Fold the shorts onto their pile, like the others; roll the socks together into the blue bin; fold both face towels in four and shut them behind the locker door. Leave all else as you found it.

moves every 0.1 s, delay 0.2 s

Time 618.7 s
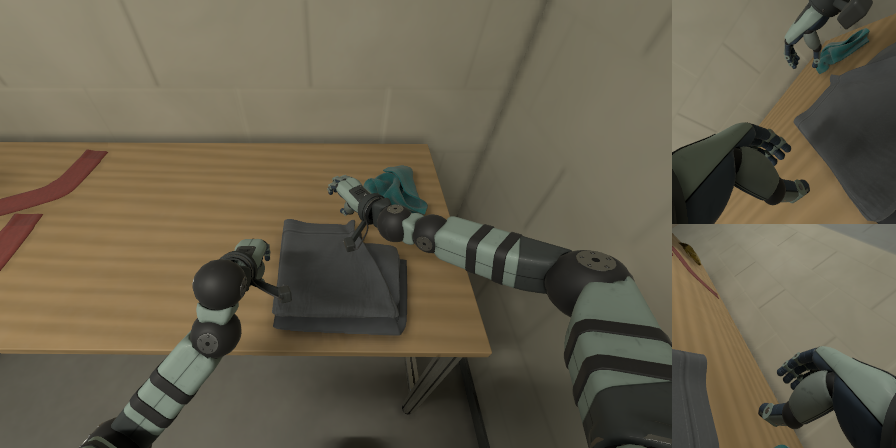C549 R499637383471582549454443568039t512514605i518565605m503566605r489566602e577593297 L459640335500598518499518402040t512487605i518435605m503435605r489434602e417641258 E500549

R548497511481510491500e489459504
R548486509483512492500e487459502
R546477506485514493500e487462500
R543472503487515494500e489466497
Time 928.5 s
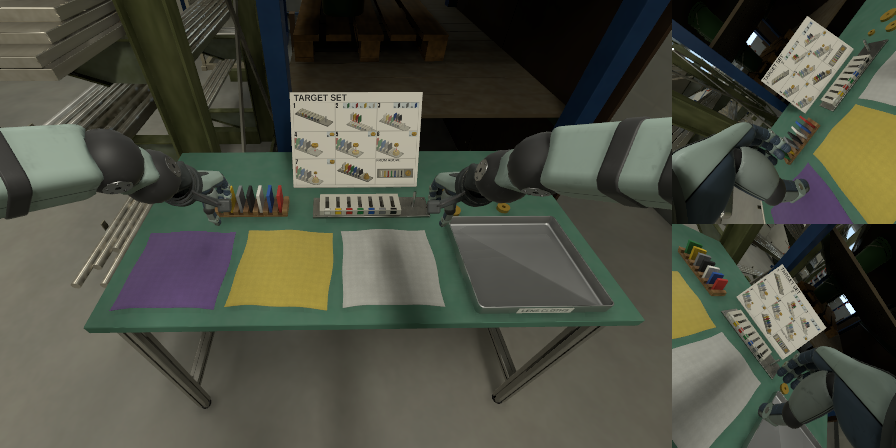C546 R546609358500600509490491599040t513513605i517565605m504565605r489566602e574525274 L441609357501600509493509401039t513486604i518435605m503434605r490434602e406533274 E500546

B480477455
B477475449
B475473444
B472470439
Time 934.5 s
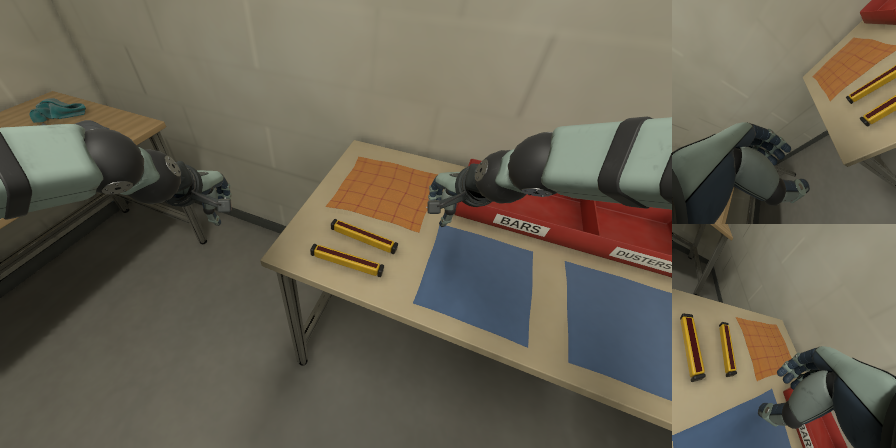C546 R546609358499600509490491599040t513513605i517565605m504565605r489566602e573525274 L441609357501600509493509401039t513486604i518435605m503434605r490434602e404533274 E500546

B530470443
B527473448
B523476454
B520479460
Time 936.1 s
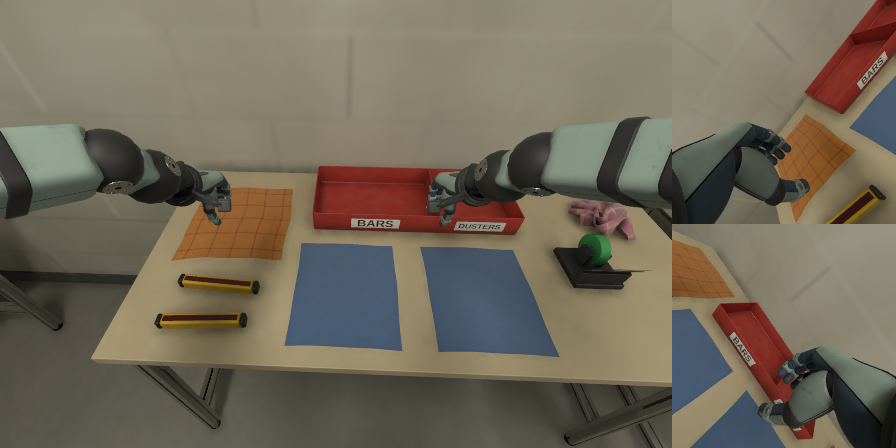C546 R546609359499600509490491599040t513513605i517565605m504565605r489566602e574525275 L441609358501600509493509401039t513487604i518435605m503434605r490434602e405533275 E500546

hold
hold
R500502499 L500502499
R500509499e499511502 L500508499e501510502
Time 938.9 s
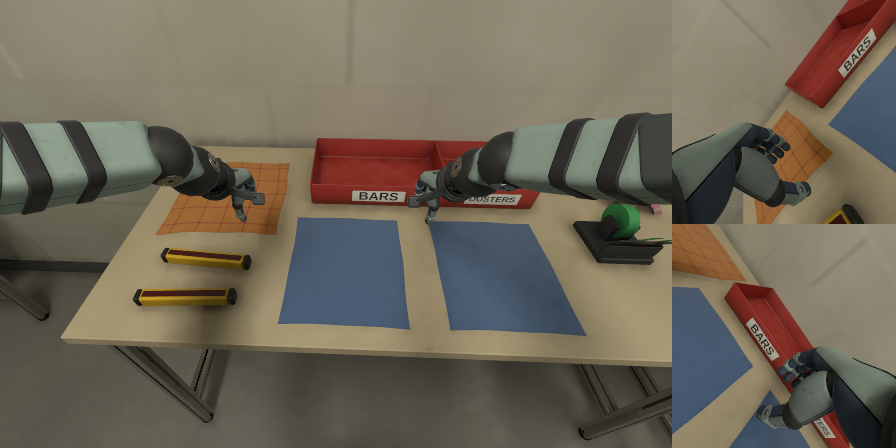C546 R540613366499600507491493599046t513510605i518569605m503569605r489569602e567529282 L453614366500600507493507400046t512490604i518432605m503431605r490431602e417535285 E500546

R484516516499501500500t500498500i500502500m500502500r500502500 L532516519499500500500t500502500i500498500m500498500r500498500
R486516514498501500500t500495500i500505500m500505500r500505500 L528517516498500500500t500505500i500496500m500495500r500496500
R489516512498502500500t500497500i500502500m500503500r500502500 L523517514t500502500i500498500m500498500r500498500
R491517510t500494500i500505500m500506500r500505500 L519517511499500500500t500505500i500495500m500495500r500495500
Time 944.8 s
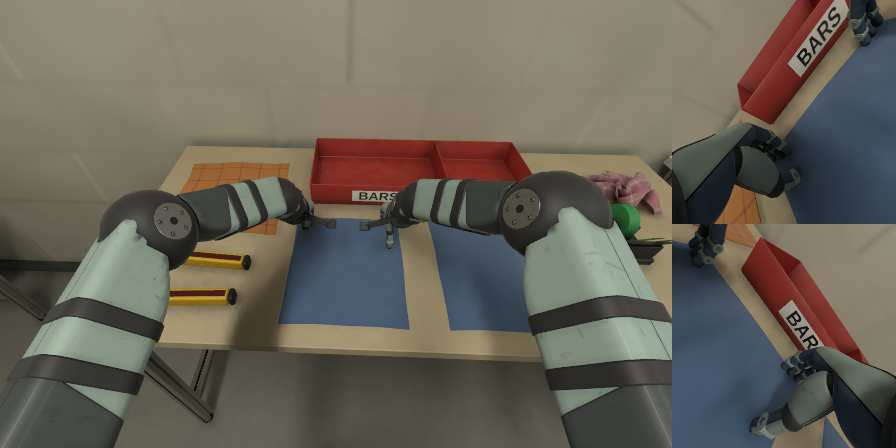C546 R527647380500600501498499600069t513498604i518580605m503581605r489580602e549558301 L478649382500600500492500400027t514476603i517439605m504434605r489431603e447565303 E500546

Lt499520500i500494500m500487500
R500500499500500500500 L500500499500500500500t499518499m500490500
R500500499m500498501 Lt500512498i500502501
Lt500499500
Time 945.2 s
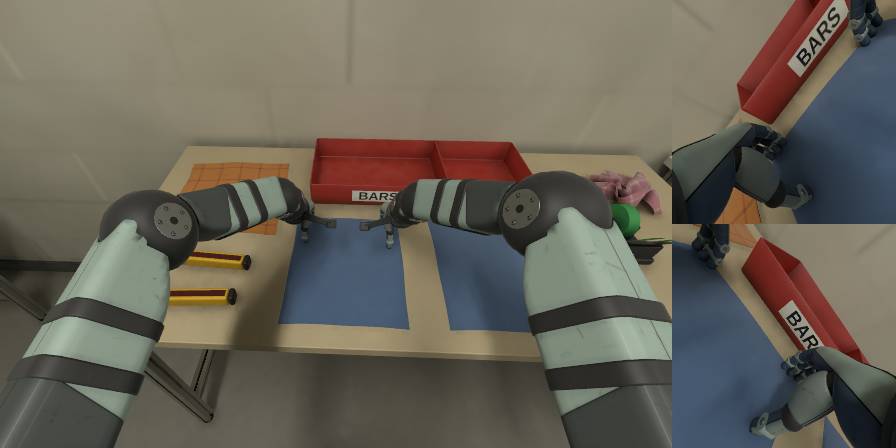C546 R527647380500600501498499600069t513498604i518580605m503579605r489580602e549558301 L478649382500600500492500400063t513497604i518421604m504424605r489424603e447565303 E500546

Lt500493501m500501500
Rm500501500 Lt500492501m500502500
Rt500502500i500498500m500499500r500498500 Lt500495501i500501500m500501500r500499500
R500503498499500500500t500504501i500497501 L499501498t501490501i499505500m500504500
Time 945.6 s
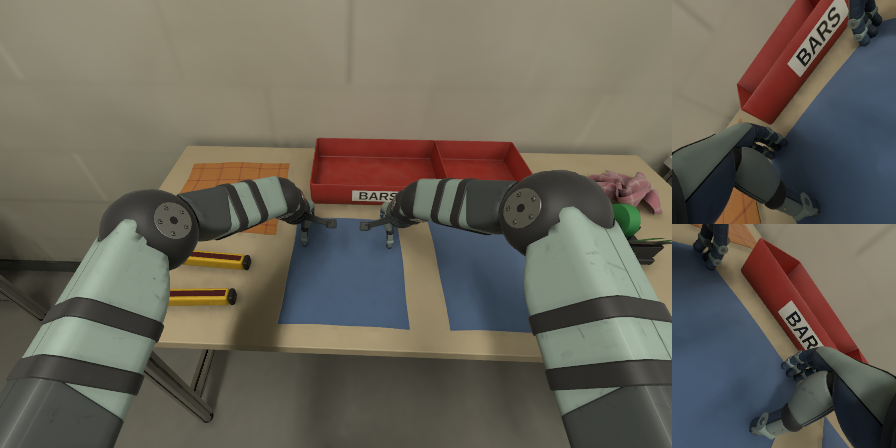C546 R527647380500600501498499600068t513498604i518580605m503578606r489580602e549558301 L478649382500600500492500400069t512502604i518422605m503418605r489423603e447565303 E500546

R500504497t500512501i500493501m500497500r500497500 L499502497t501482500i499511500m500507500r500501500
Rt501525499i499486500m500493499 Lt502470497i499517499m500510500
R500504497t502537494i499479499m500487499 Lt502469496i500514499m500510500
Rt503537491i499480497m500487498 Lt500511500i501491500m500499501
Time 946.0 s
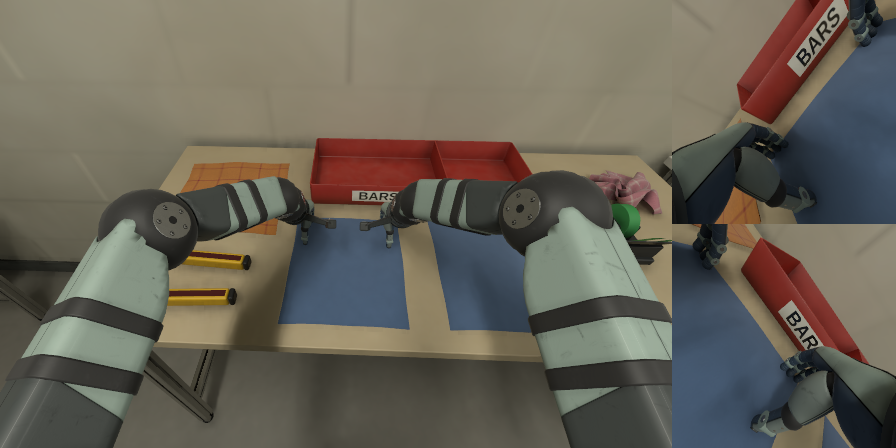C546 R527647380500600501498499600063t513502605i518577606m503579605r489579602e549558301 L478649382500600500492500400060t513497605i517427605m504422605r489422603e446565303 E500546

R500505500499500500500t502519495i500490499m500494500 L500503500t499525501i501485501
Rt499479503i501507500m500500501r500491500 Lt499525501i501481500m500493501
Rt498469506i501517501m500506502r500495500 Lt499519499i500493500m500497500
R500499499500500500500t498470504i501523500m500510501r501500500 L500499499500500500500t499512499i500499500
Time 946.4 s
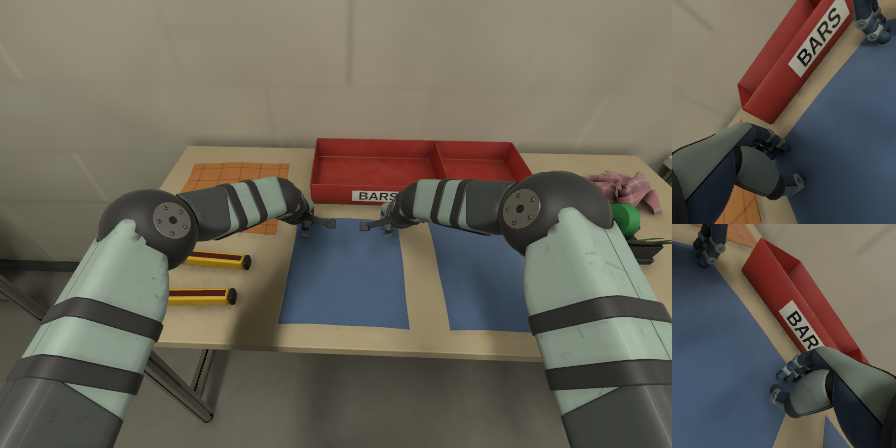C546 R527648380500600501498499600011t515538599i517558604m503565604r489577602e549558301 L478649382501600500492500400044t514484605i518429606m503426606r489424603e446565303 E500546

Rt499480500i501523499m500512500r500505500 Lt499505499i500502500
Rt500486499i500510499m500511499 Lt500498500
Rt500495500i500499501m500509500 Lt500495501
Ri500494501
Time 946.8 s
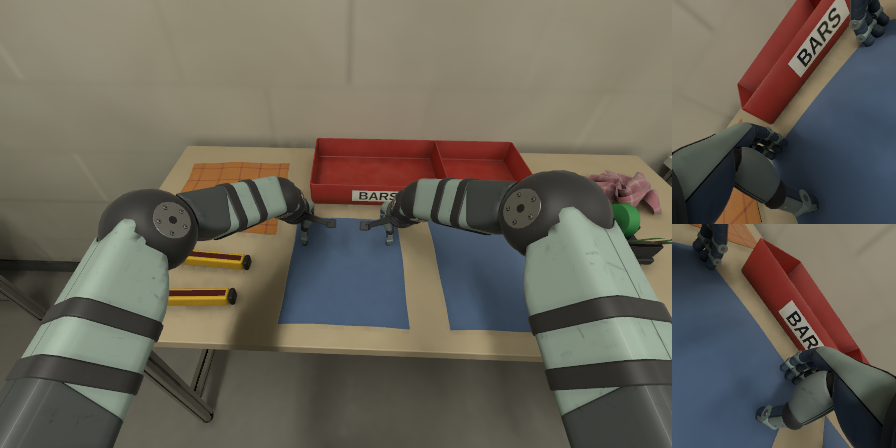C546 R527647380500600501498499600057t513506605i518579605m503573605r490575602e549558301 L478649382501600500492500400068t512503604i518423606m503423605r489424603e447565303 E500546

R500501498t500503500i500494501m500498501r500499500 L500500498t500496500i500502500m500502500r500501500
R500503498t500505500i500497500m500498500 L500502498t500491500i500505500
Rt501515500i499493501m500494500r500498500 L500503498t500501500i500501500m500501500
R500503497t502529497i499485500m500489500r500498500 L499502498500500501500t500499500i500501500m500503500r500502500
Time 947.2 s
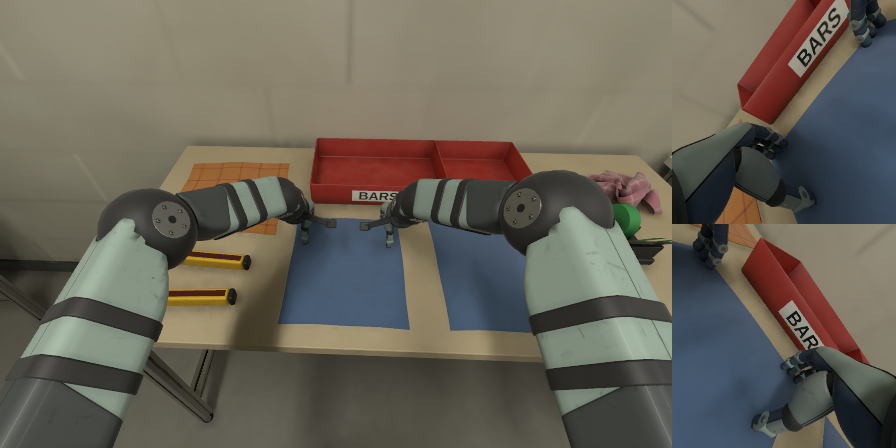C546 R527647380500600501498499600065t512501605i518578605m503580605r489576602e549558301 L478649382501600500492500400062t513498605i518424605m503423606r489424603e446565303 E500546

Rt503541490i499477498m500485499 Lt500491500i500505500
Rt502532491i500479496m500487498 L500503499t501477497i499513499m500506499
Rt499485502i501502500m500498501r500494500 Lt502467494i499518498m500509499
Rt498469506i501515501m500506501r500497500 Lt502476496i500510499
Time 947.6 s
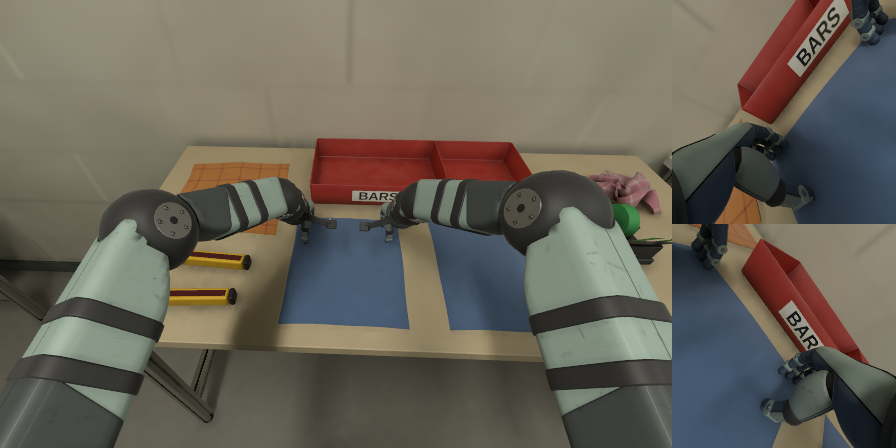C546 R527647380500600501498499600029t514526603i517566606m503570605r489574602e549558301 L478649382500600500492500400057t513496605i518427605m503426605r490425602e447565303 E500546

Rt498468506i501523502m500511502r500501500 Lt500516501i500489501m500497501
Rt499482501i501521500m500510501 Lm500493501
Rt499487500i500514498m500505500 Li500483501m500491501
Rt500490499i500501499 Lt499514500i500492499m500496500
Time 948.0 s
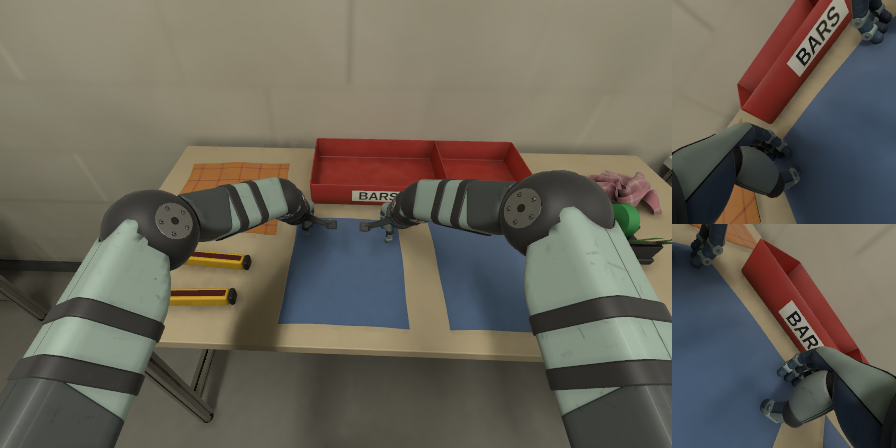C546 R527647380500600501498499600043t513514604i518569606m503570605r489571602e549558301 L478649382500600500492500400023t514472602i517441604m503433604r490426603e447565303 E500546

R500500499500500500500i499494500 L500500499500500500500t499510500i500498500m500500499
Lt499508500i500501500m500501500
Rt500501500 Lt499505500m500501500
R500499499t500504501i500498501
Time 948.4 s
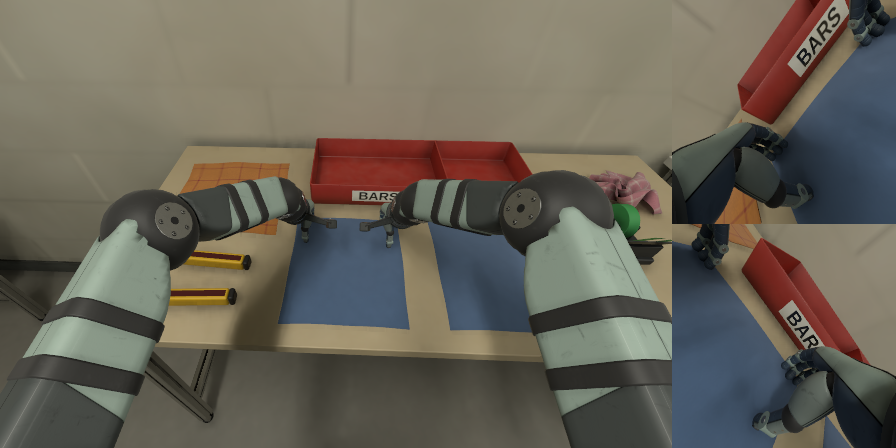C546 R527647380500600501498499600062t512502604i518578604m503573605r489574602e549558301 L478649382500600500492500400057t513495604i517425605m503425605r490426603e447565303 E500546

Rm500502501 Lt500501500
Ri500500501m500503500r500501500 L500498499t500499500i500498500m500498500r500498500
R500496499t500501500m500502501 L500495499
R500491499i500501500 L500491499t501498500
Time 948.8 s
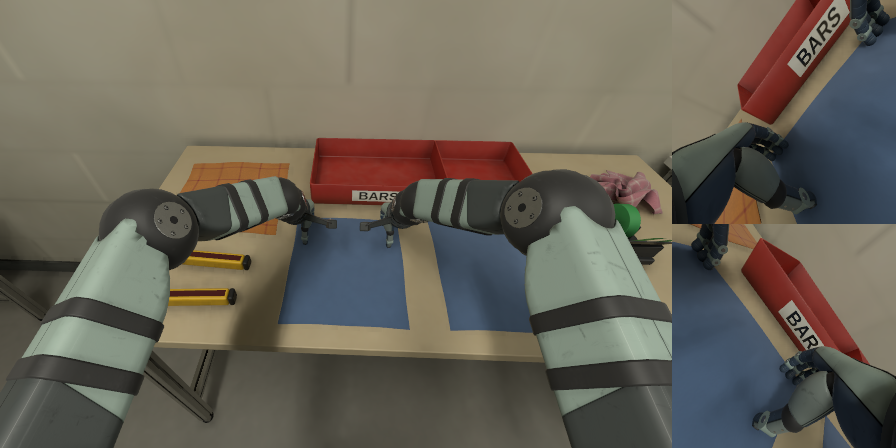C546 R527647380500600501498499600058t513503605i518574605m503575605r489574602e549557301 L478649382500600500492500400061t512499604i517426605m503426605r490426603e447565303 E500546

R500486499m500499500 L499486498
R500482499 L499482498
R500479498 L499479498t500499500
R500477498501500500500m500499500 L499477498501500500500t500499500i500501500m500501500
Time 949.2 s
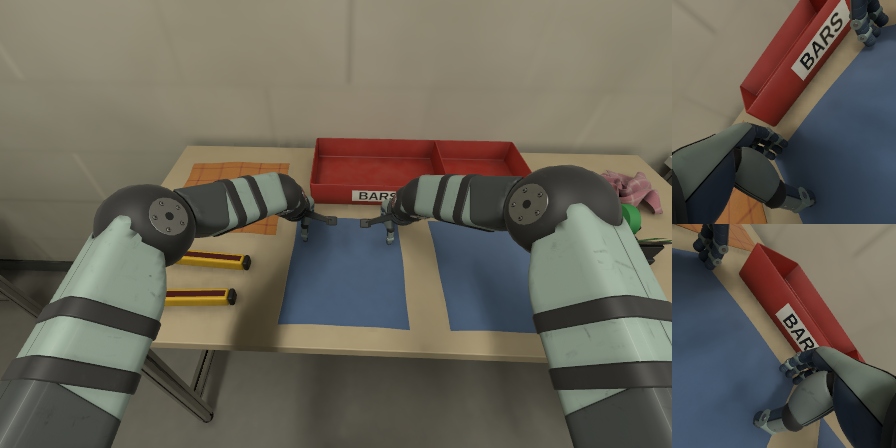C546 R527644380500600501498499600059t513504605i518575606m503576606r489575602e549555300 L478646382500600500492500400061t513498604i517424605m503424605r489424603e446562302 E500546

R502476498502501500500t500503500 L498476497502499500500t500495500i500502500
R505476496503501500500t500509500i500497500m500497500r500499500 L496476496504499500500t500498500m500502500r500501500
R509476495504500500500t500501500i500499500m500499500 L493476494504499500500t500496500i500502500
R512476493504500500500t500504500i500498500m500498500 L490475492504499500500t499500500i501500500m500501500
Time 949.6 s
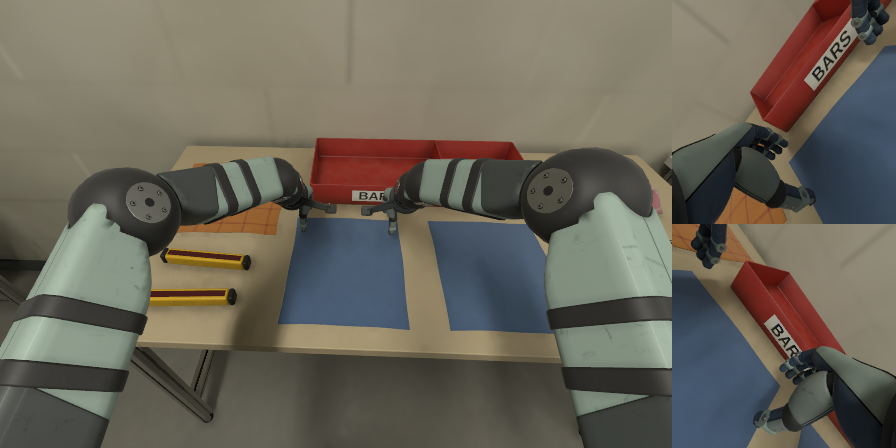C546 R527635380500600502498498600058t513505605i518575606m503575605r489575602e550549297 L478636382500600502492502400059t513496604i517425605m503424605r489424603e445556300 E500546

R516475492504501500500t500496500m500500499 L487475491504499499500t500501500i500501500r500501500
R520475490504501500500m500499500r500499500 L485475490504499499500t500501500m500501500r500502500
R524476488504501500500t500497500 L482475488504500500500
R527476487504501500500t500499500r500499500 L480475486504500500500t500499500i500501500m500502500
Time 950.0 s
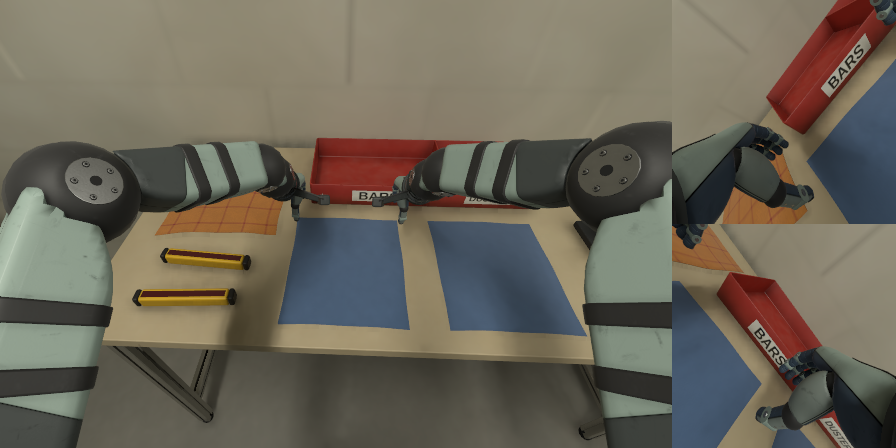C546 R534623377500600509499491600052t513508605i517573606m503573605r489574602e557538291 L473625379501600509494509401056t513495604i518426605m503426605r490425603e437544296 E500546

R530475486504501500500t500503500 L477475485504499500500t500495500i500502500m500501500
R533475485504501500500t500509500i500497500m500498500r500499500 L475474484504499500500t500499500i500501500m500501500r500501500
R536475483504501500500t500500499i500501500m500499500 L473474482504499500500t500495500i500503500m500502500e471485481
R539475482504501499500t500506500i500497500m500497500r500499500 L471474481504499500500t499500500i501500500m500501500r500501500
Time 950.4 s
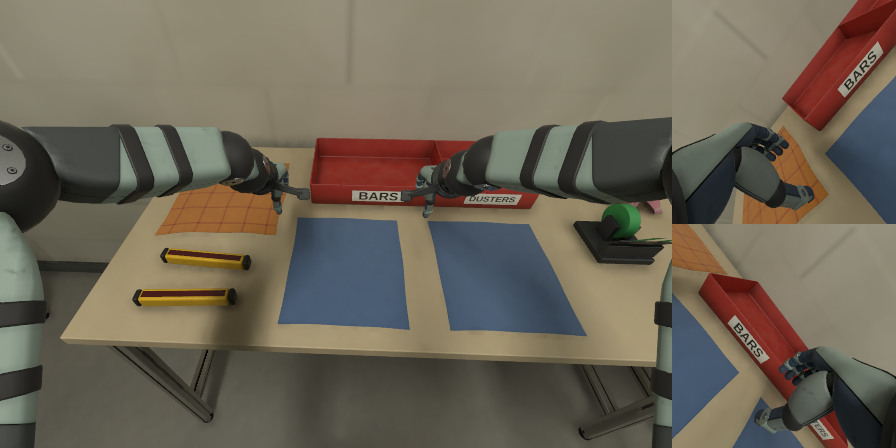C546 R544614373500599514501486599053t513507605i517573606m503572605r489573602e565531284 L465615374501599515495515401054t513494604i517427605m503427605r490427603e429537290 E500546

R542475481504501499500t500496500i500500499m500500499 L468473480504499500500t500501500i500501500m500501500
R543475481503500500500t500498500i500499500m500499500r500499500 L466474479504499500500t500501500m500501500r500501500
R542477481503500500500m500501500e531497469 L468476480503499500500
R538480482503501500500r500499500e527500472 L471478482503499500500t500499500r500501500
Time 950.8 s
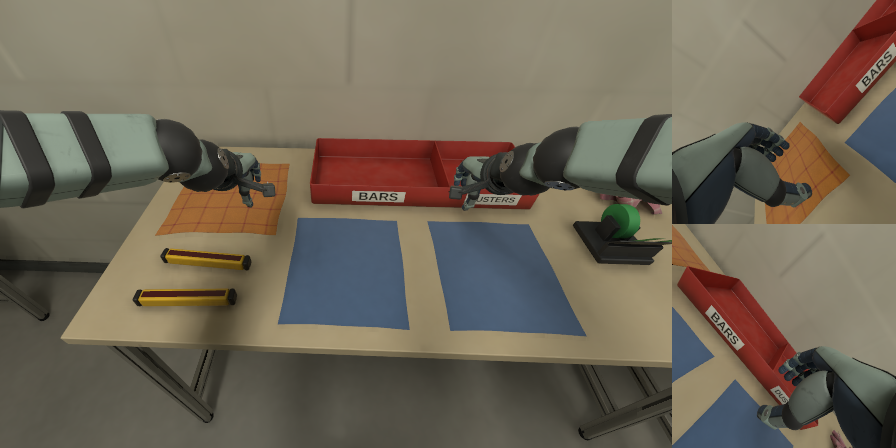C546 R561603366501598521502479598046t513511605i517570606m504570605r489572602e577525272 L453604367500598521496521402050t512492604i518429605m503428605r490427603e416530280 E500546

R530484486502501500500 L477483486t501500500
R521489490 L483488490501500500500t501500500
R511494495501500500500 L491495495t500501500
L497499498t499500500
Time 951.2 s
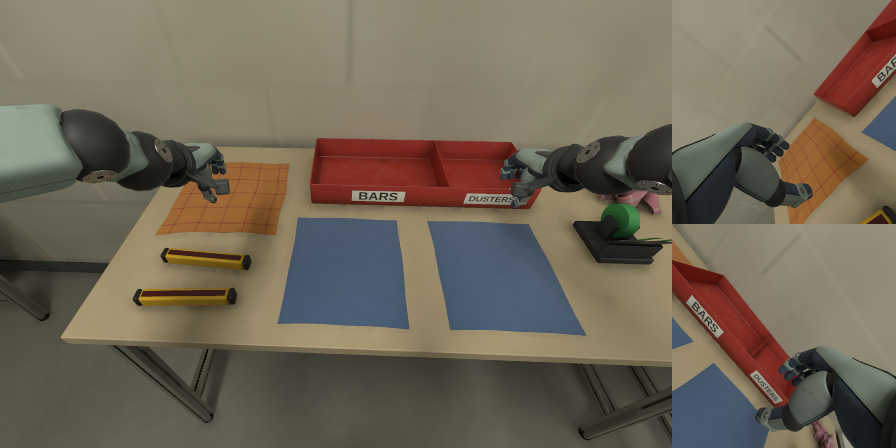C546 R577594359501597525503475597050t512508604i517571606m504571605r489571602e589524260 L440594360500597525497525403050t513492604i517429605m503429605r490428603e405527269 E500546

L500499499
hold
hold
B501505504
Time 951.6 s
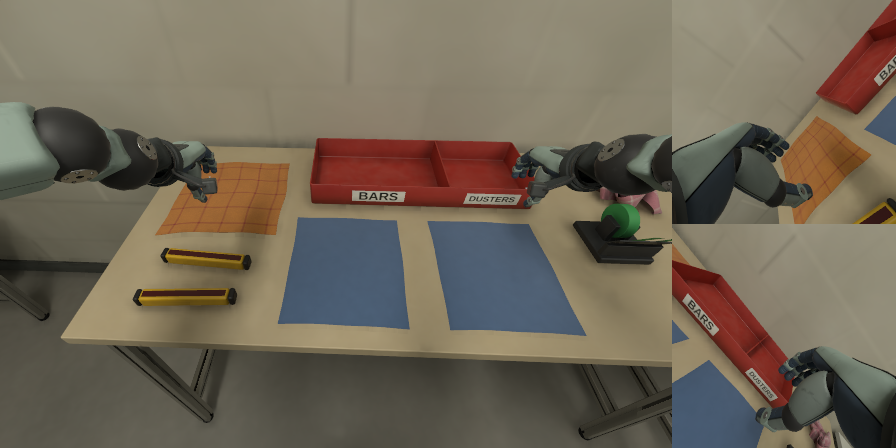C546 R580593358501597526503474597050t512508604i517571606m504571605r489571602e591524257 L438593359500597526497526403050t512492604i517429605m503429605r490428603e403527266 E500546

B502513512
B504523520
B505532527
B507540534
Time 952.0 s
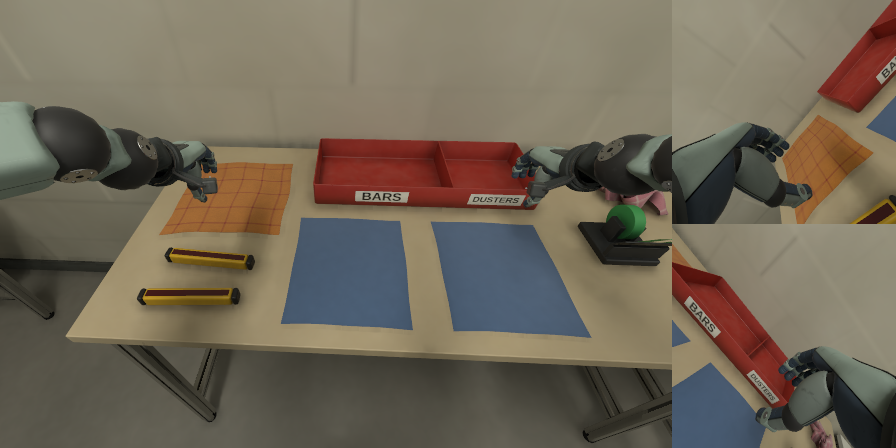C546 R580593358500597526503474597050t512508604i517571606m504571605r489571602e589524258 L438593359500597526497526403050t512492604i517429605m503429605r490428603e401527267 E500546

B507547541
B508553546
B508558550
B509562554
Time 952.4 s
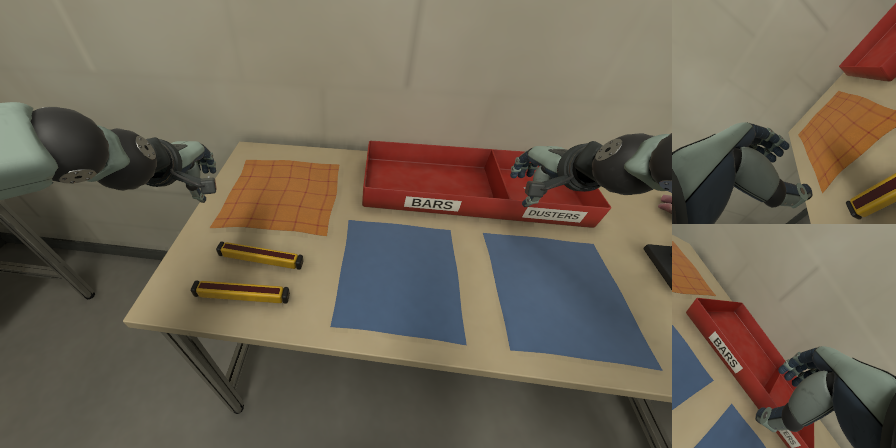C546 R580593358501597526503474597050t512508604i517571606m504571605r489571602e590524257 L437593359500597525497525403050t512492604i517429605m503429605r490428603e402527266 E500546

B509565557
B509568559
B509569560
B509568560
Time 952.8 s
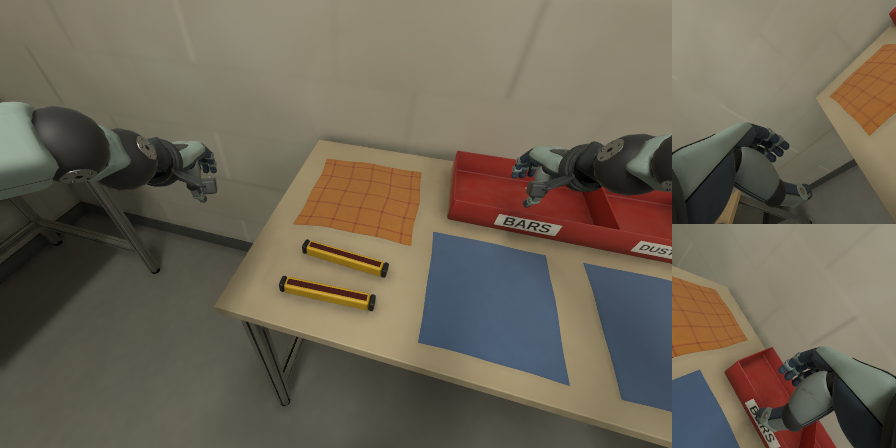C546 R580593358501597526503474597050t512508604i517571606m504571605r489571602e590524257 L438593359500597526497526403050t512492604i517429605m503429605r490428603e402527266 E500546

B509566558
B509564556
B508560552
B508555548
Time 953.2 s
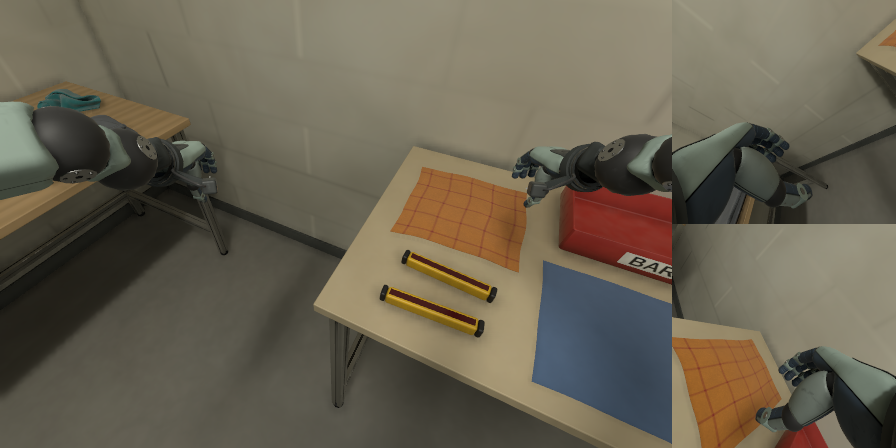C546 R580593357501597526503474597050t512508604i517571606m504571605r489571602e591524256 L438593359501597526497526403050t512492604i517429605m503429605r490428603e403527266 E500546

B507549542
B507542536
B505534530
B504525523
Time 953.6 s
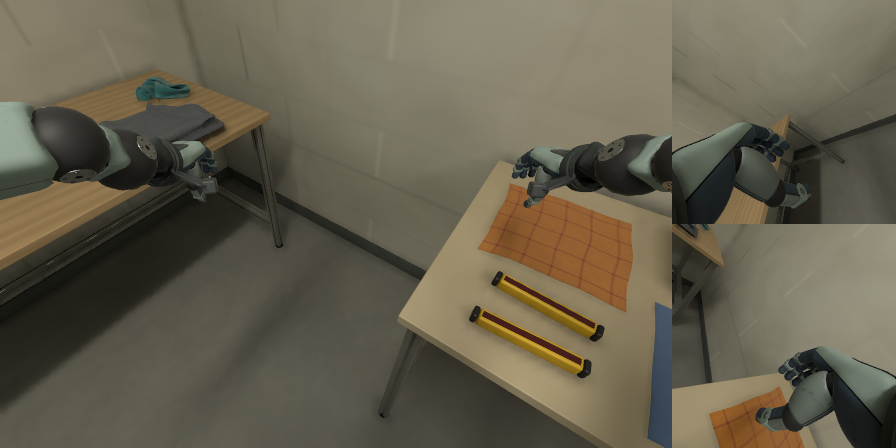C546 R581593357501597526503474597050t512508604i517571606m504571605r489571602e592524257 L438593359501597526497526403050t512492604i517429605m503429605r490428603e404527266 E500546

B503517515
B502508507
B502502503
B506500504
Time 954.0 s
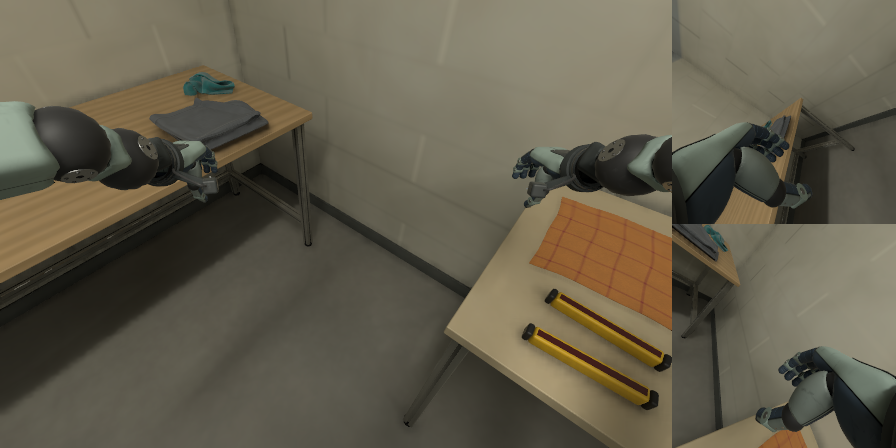C546 R581593357501597526503474597050t512508604i517571606m504571605r489571602e592524257 L439593359501597526497526403050t512492604i517429605m503429605r490428603e404527266 E500546

B512500509
B518501513
B523502517
B528503521
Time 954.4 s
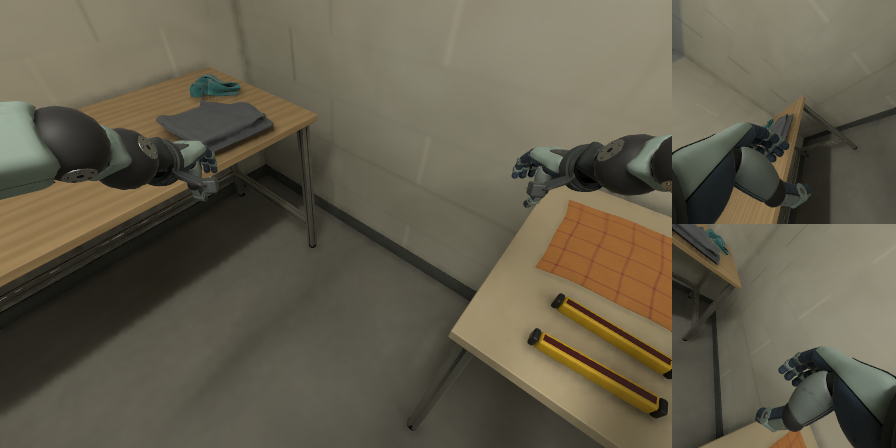C546 R580593358500597526503474597050t512508604i517571606m504571605r489571602e590524259 L438593360500597526497526403050t512492604i517429605m503429605r490428603e402527268 E500546

B533504525
B537504528
B541504532
B545504535
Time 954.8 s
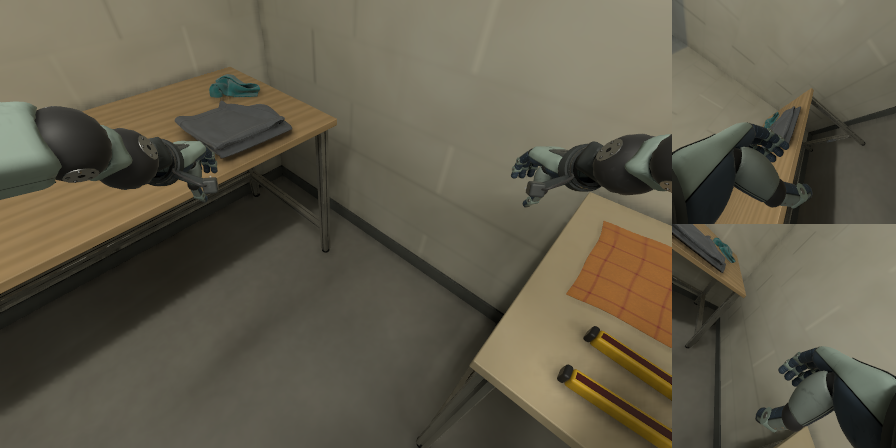C546 R580593358501597526503474597050t512508604i517571606m504571605r489571602e590524258 L438593359500597526497526403050t512492604i517429605m503429605r490428603e403527267 E500546

B549505537
B552506539
B554506541
B556506542
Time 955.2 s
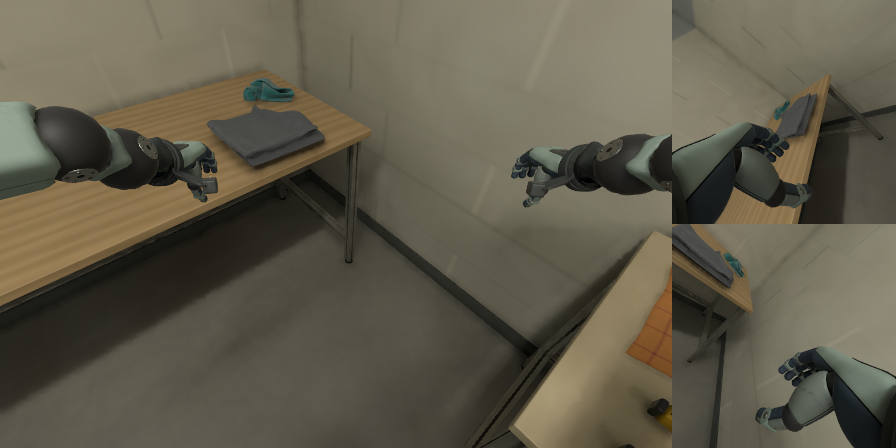C546 R580593358501597526503474597050t512508604i517571606m504571605r489571602e590524258 L438593359500597526497526403050t512492604i517429605m503429605r490428603e403527267 E500546

B557506543
B558506544
B558507545
B558507545
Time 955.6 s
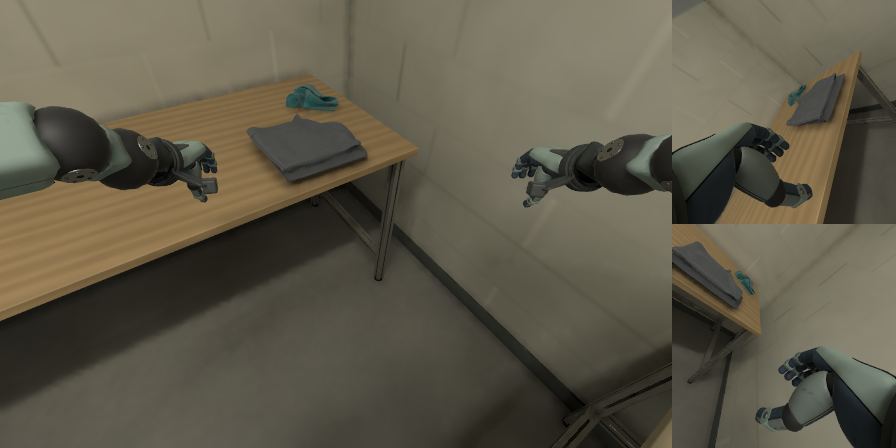C546 R580593358501597526503474597050t512508604i517571606m504571605r489571602e590524257 L438593359500597526497526403050t512492604i517429605m503429605r490428603e403527267 E500546

B557506544
B556506543
B554506541
B552506539
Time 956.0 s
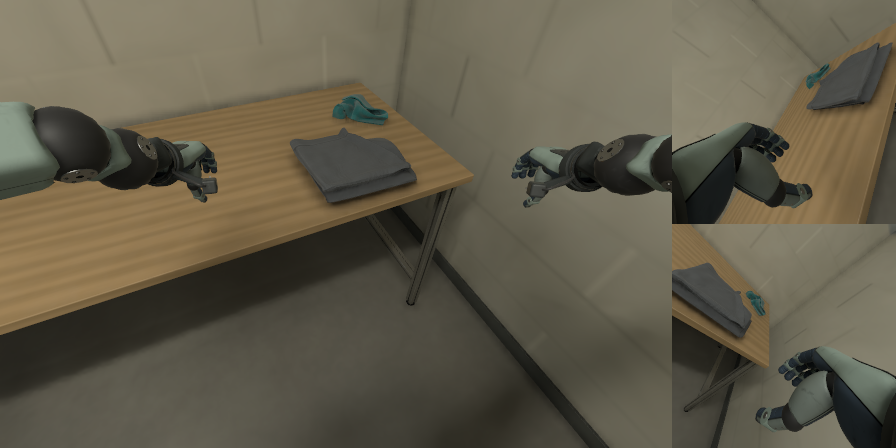C546 R580593358501597526503474597050t512508604i517571606m504571605r489571602e591524257 L438593359500597526497526403050t512492604i517429605m503429605r490428603e403527266 E500546

B549505537
B546505535
B542504532
B538503529
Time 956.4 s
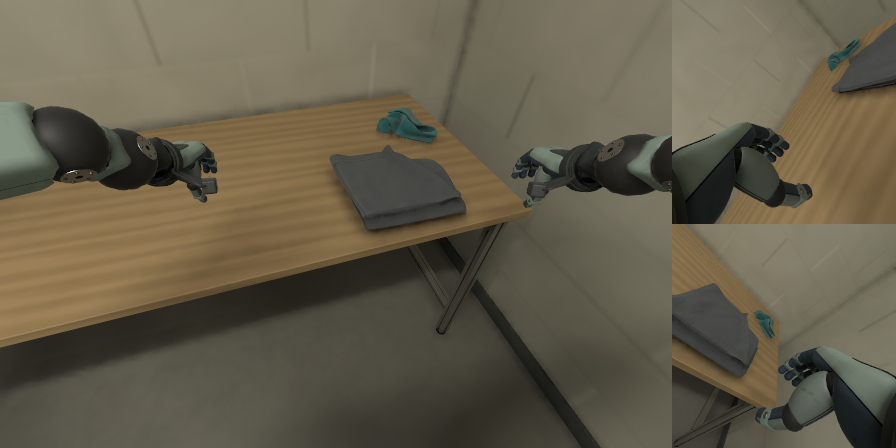C546 R580593357501597526503474597050t512508604i517571606m504571605r489571602e590524257 L438593359500597526497526403050t512492604i517429605m503429605r490428603e403527266 E500546

B534503525
B529503522
B523502518
B518501514
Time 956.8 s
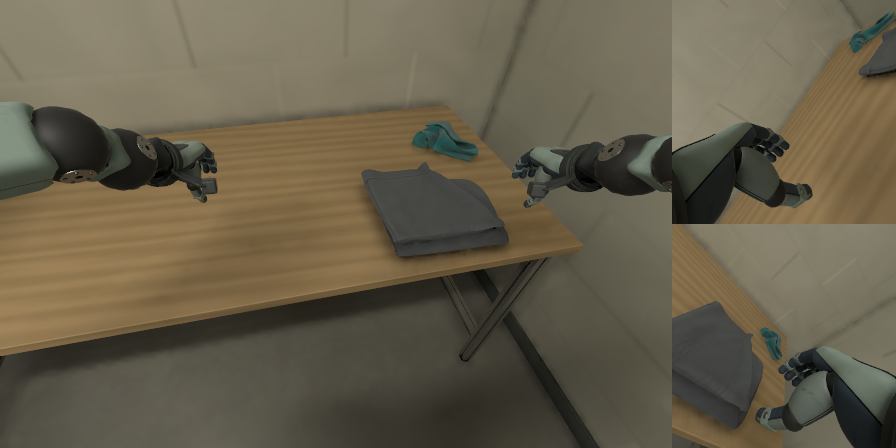C546 R580593357501597526503474597050t512508604i517571606m504571605r489571602e591524256 L438593359500597526497526403050t512492604i517429605m503429605r490428603e403527266 E500546

B513501510
R501499498 B507501506
B503499502
B505494502
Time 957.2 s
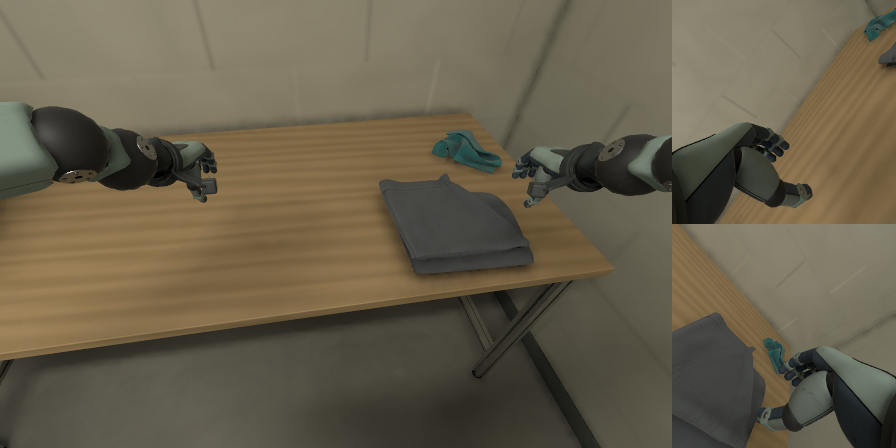C546 R580593357501597526503474597050t512508604i517571606m504571605r489571602e591524256 L438593359500597526497526403050t512492604i517429605m503429605r490428603e403527266 E500546

B511486504
L502501502500500500500 B517478507
B523470510
B529464512
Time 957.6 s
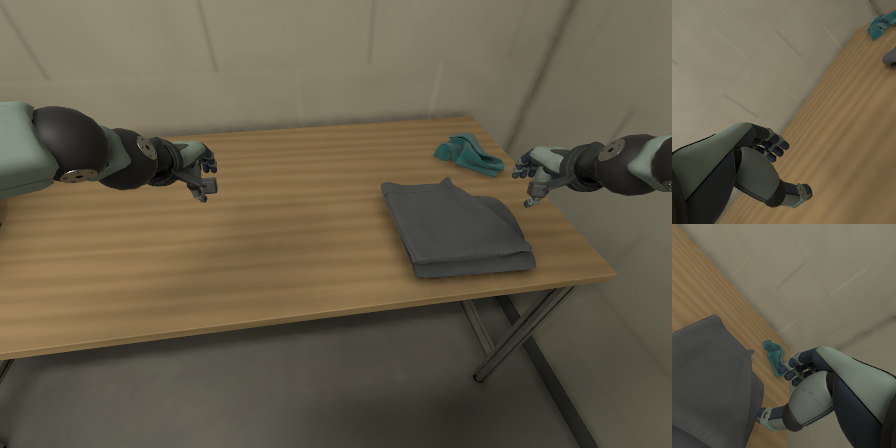C546 R581592358501596526503474596050t512508604i517571606m504571605r489571602e592524259 L438593359501597526497526404050t512492604i517429605m503429605r490428603e404527268 E500546

B533458514
L501498498 B536454515
B539450516
B541448517
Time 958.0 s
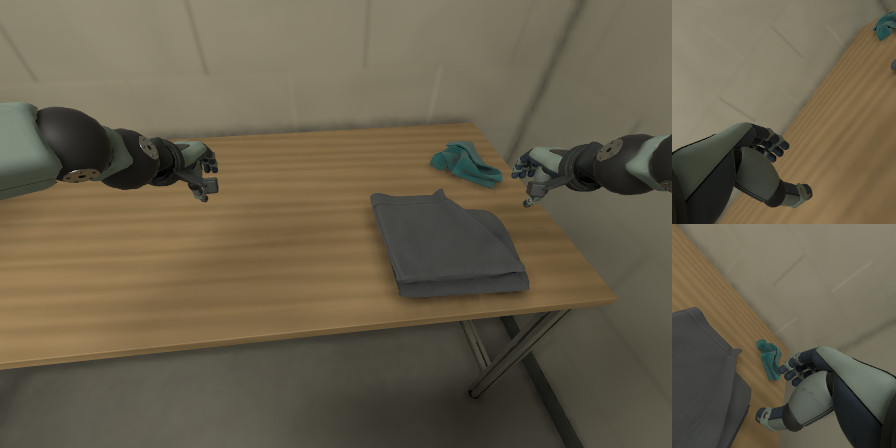C546 R581593358501597526503474597050t512508604i517571606m504571605r489571602e591524258 L438593360501597526497526403050t512492604i517429605m503429605r490428603e403527267 E500546

B542447518
B542448518
B541449517
B539451516
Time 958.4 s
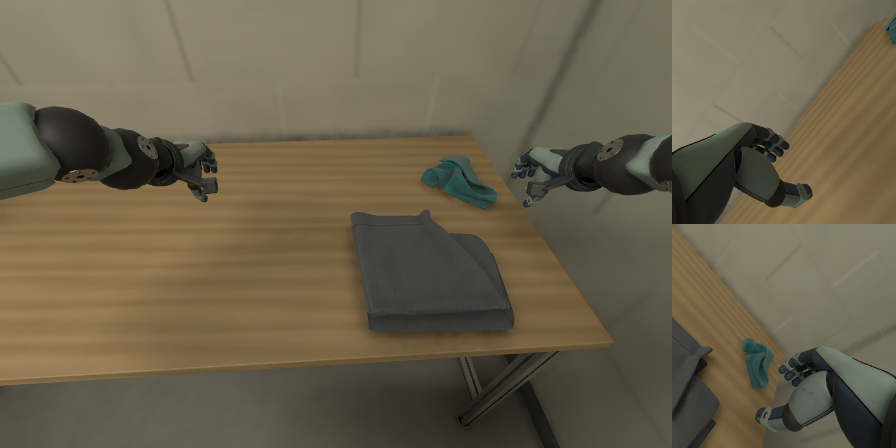C546 R580593358501597526503474597050t512508604i517571606m504571605r489571602e590524258 L438593359501597526497526403050t512492604i517429605m503429605r490428603e403527267 E500546

B535455515
B531461513
B526467511
B521473509
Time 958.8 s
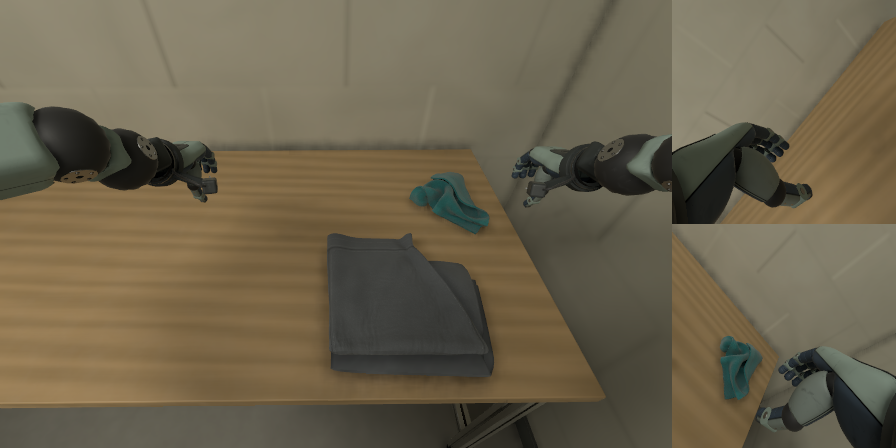C546 R580593357500597526503474597050t512508604i517571606m504571605r489571602e590524257 L438593359500597526497526403050t512492604i517429605m503429605r490428603e402527266 E500546

B515480506
B509488503
hold
hold
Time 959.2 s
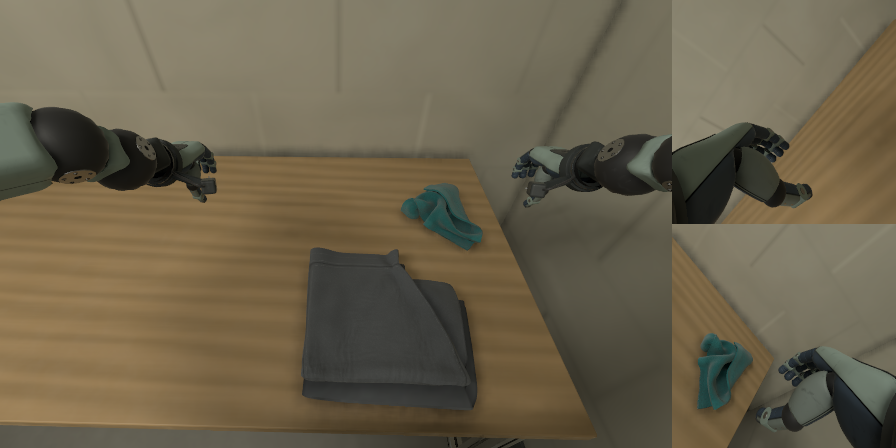C546 R580593357500597526503474597050t512508604i517571606m504571605r489571602e590524256 L438593359500597526497526403050t512492604i517429605m503429605r490428603e402527265 E500546

hold
L499500499
hold
hold
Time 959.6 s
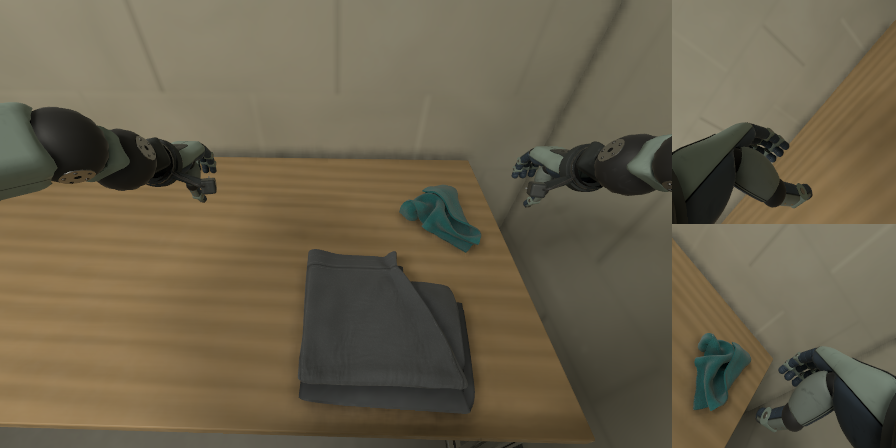C546 R580593358501597526503474597050t512508604i517571606m504571605r489571602e591524257 L438593359501597526497526403050t512492604i517429605m503429605r490428603e403527266 E500546

hold
hold
hold
hold
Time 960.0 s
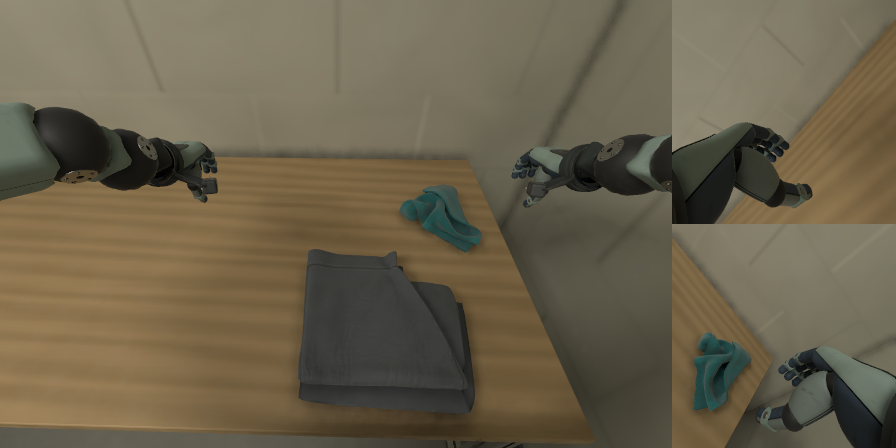C546 R580593358501597526503474597050t512508604i517571606m504571605r489571602e590524257 L438593359501597526497526403050t512492604i517429605m503429605r490428603e402527266 E500546

E496498
E477489
E452476
E434467
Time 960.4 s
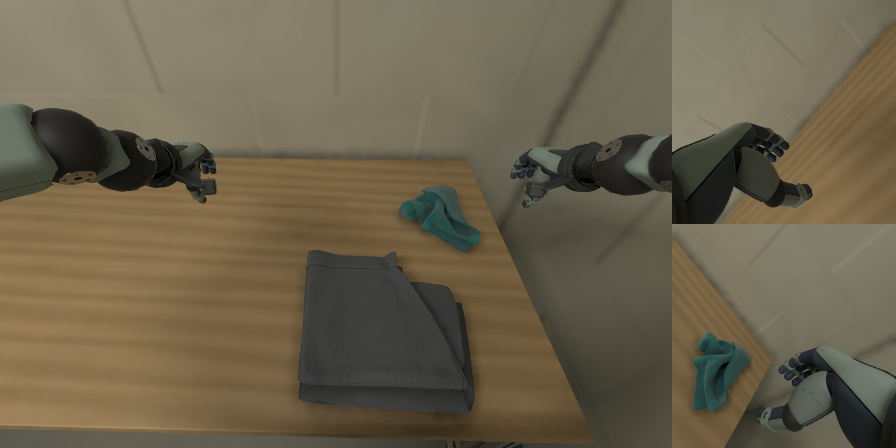C546 R579593358500597526502474597050t512508604i517571606m504571605r489571602e590524258 L437593358500597526498526403050t512492604i517429605m503429605r490428603e402527265 E500546

E437469
hold
hold
hold
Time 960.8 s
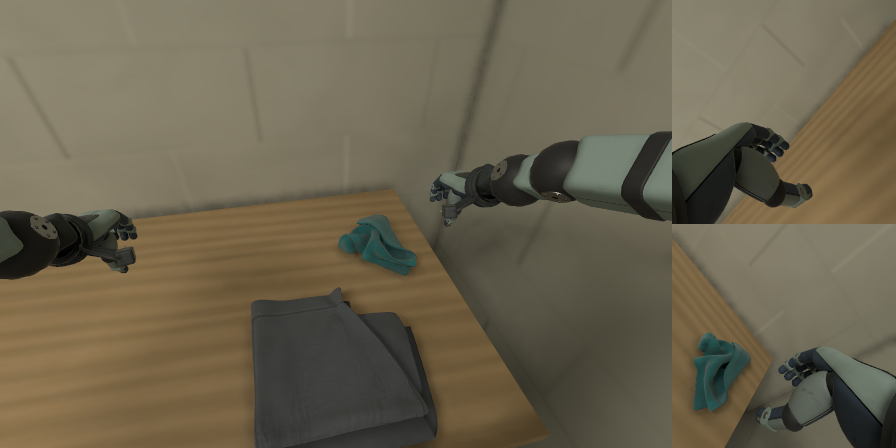C539 R544596374494597525478474594050t512508604i517571606m504571605r489571602e579527280 L406596339494597525522526406050t512492604i517429605m503429605r490428603e395530240 E485538

hold
hold
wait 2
R496503499500503500500i500499500m500499500r500499500
R492507500499506500500t500502500i500500499m500498500r500498500
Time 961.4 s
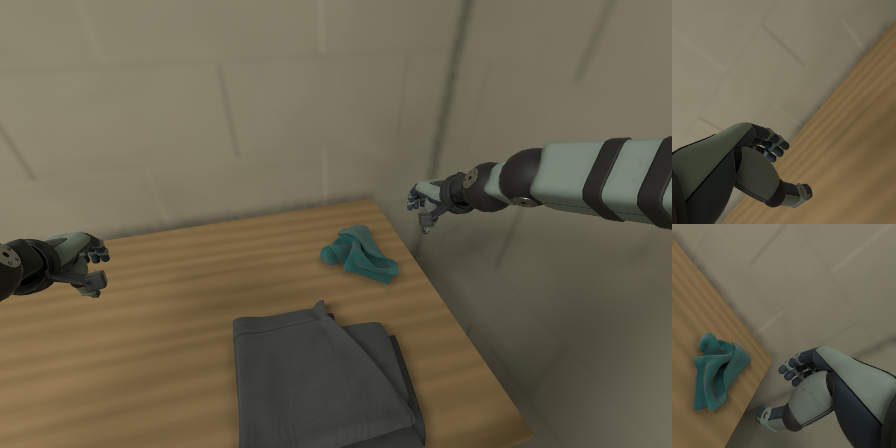C537 R538597376493597525474474593050t512508604i517571606m504571605r489571602e577527283 L401597335493597525526526407050t512492604i517429605m503429605r490428603e395531236 E483537

R488511500498508500500t500503500m500499500
R486515501497511500500t501512499i500495499m500497499r500497500
R484518502497514500500t500502500i500497500m500498500r500498500
R484520502497515500500t500508499i500494500m500497500r500497500
